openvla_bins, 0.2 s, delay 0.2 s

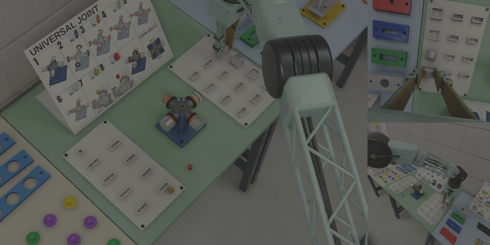R 133 -250 1689, -4 51 86, -68 62 -40, 36. Base. Camera 1359, 3 -51 -86

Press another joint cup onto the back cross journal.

112 130 114 126 155 171 38 128 128 128
